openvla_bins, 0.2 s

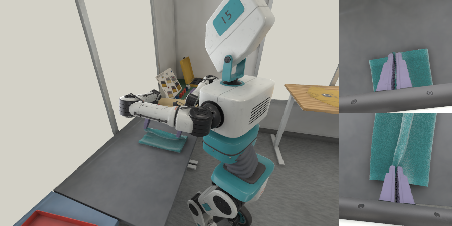R 57 140 980, -26 82 51, 43 -38 82, 4. L -167 97 1088, -31 79 52, 45 -36 82, 4. Base. Camera 676, -6 -88 -47

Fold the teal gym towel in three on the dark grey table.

123 136 119 127 128 128 0 123 136 120 127 128 128 8 128 128 128
